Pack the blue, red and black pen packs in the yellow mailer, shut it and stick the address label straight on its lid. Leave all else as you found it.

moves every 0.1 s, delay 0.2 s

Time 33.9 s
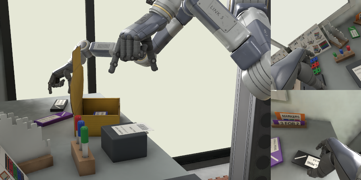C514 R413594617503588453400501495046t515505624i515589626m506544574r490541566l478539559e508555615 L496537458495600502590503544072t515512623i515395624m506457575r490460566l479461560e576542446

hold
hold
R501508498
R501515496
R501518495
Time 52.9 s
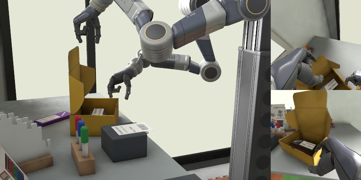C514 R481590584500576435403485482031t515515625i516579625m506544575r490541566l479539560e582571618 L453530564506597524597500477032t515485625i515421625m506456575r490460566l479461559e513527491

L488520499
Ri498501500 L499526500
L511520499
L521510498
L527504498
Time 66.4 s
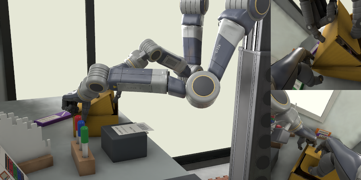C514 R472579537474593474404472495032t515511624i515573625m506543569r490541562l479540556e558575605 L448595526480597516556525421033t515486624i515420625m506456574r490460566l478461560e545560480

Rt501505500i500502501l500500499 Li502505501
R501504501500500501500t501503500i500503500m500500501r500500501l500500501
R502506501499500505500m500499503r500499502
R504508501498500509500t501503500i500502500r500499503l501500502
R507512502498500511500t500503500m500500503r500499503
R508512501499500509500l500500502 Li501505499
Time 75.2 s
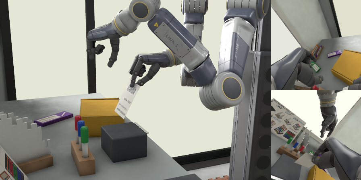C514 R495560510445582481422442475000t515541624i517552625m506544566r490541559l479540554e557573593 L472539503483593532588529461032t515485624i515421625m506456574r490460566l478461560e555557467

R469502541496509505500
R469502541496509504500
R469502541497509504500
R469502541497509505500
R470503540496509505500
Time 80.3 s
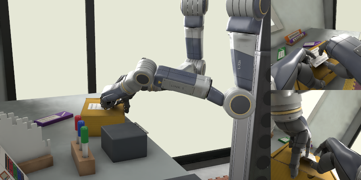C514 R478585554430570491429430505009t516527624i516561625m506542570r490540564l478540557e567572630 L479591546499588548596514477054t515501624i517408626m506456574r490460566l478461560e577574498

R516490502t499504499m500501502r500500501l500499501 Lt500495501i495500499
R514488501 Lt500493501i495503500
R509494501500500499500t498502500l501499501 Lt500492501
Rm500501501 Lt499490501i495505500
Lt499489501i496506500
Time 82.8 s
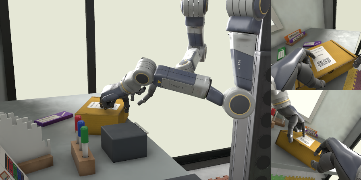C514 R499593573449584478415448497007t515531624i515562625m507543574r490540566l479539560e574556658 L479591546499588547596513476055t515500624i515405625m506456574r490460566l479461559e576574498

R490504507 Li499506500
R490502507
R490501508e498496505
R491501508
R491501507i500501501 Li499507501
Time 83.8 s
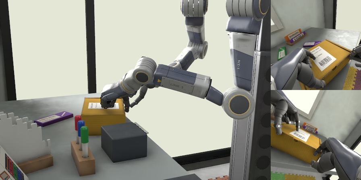C514 R492596581452585477413450496007t515531624i516562626m506543574r490540566l479539560e575553662 L479590546500588547596512477052t515500624i514411626m506456574r490460566l479461559e576574497

R485470519508503494500i500512500e490499503 L487497510499504497500i501495499
R477472521508503494500e486505498 L481501515499505496500
R473473522507503494500i500501500e482510494 L479501517499505496500
R477477519506503495500 L481500516499504497500
R485483513505502497500 L485500513499504498500
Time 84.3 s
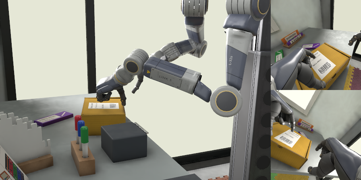C514 R487580590461591491408460496038t515510624i515584626m506544574r490540566l479539560e572552664 L474585550507589545596507471057t515502624i515405625m506456574r490460566l479461559e563570489

R492491508503501498500 L491500508
R497497503 L497500503
L500501500500500500500
hold
hold
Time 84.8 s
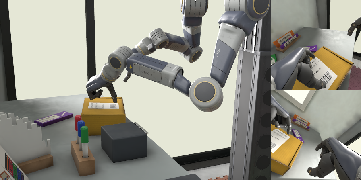C514 R479572597467594498406466496039t515509624i515584625m506544574r490540566l479539560e567556661 L467585556513589543594503466057t515502624i515404625m506456574r490460566l479461559e550565486

hold
R502502500 L501501499
R503502500
L501502499
L501502499
L501501499
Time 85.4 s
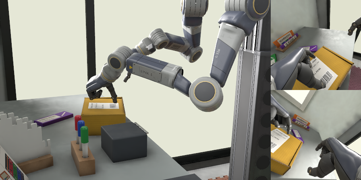C514 R479572597466594498406466496039t515509624i515584625m506544574r490540566l479539560e567556661 L467585556513589543594503466057t515502624i515404625m506456574r490460566l479461559e550565486

hold
L502501499
L504506499
L505511498500499500500
L504513498
L502512499
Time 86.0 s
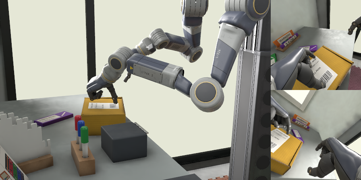C514 R479572597466594499406466496039t515509624i515584625m506544574r490540566l479539560e567556661 L468586556513589543594503466057t515502624i515404625m506456574r490460566l479461559e551565487

hold
hold
Lt498499500
Lt497499500
Rt500496500i500504500 L502505501
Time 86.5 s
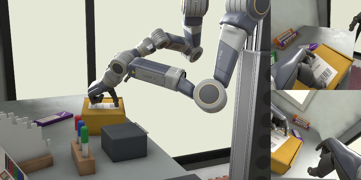C514 R479572597466594499406466496039t515509624i515584625m506544574r490540566l479539560e567556661 L468589555513589543594503467058t517503624i516405625m506456574r490460566l479461559e553566487

Rt500488500i500512500 L502497500i499500500
Ri500512500 L502487499t496502500i498497500
L503475491t499508499i500491499
L507470483t501508499i501492499
L510467476i501496499e497493485
L510466473t501502500
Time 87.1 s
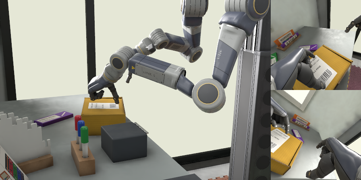C514 R479572597466594498406466496057t515498624i515596625m506544574r490540566l479539560e567556661 L469584554513589543594503467062t513505624i514400625m506456574r490460566l479461559e552566486

L510467472
L510469473
L509475478
L506483485
L503492493
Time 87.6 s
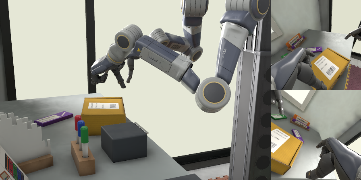C514 R479572597466594499406466496057t515497624i515597625m506544574r490540566l479539560e567556661 L474565540512589543594503467070t515511623i515396624m506456574r490460566l479461559e552563480

hold
hold
hold
hold
hold
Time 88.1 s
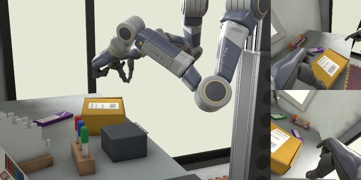C514 R479572597466594499406466496057t515497624i515597625m506544574r490540566l479539560e567556661 L475561536513589543594503467070t515511624i515396624m506456574r490460566l479461559e552562478

L501501499
hold
hold
hold
hold
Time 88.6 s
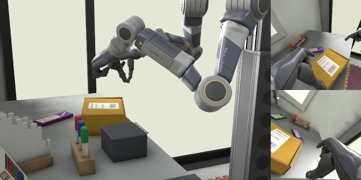C514 R479572597466594499406466496057t515497624i515597625m506544574r490540566l479539560e567556661 L475561536513589543594503467070t515511624i515396624m506456574r490460566l479461559e552562478

done
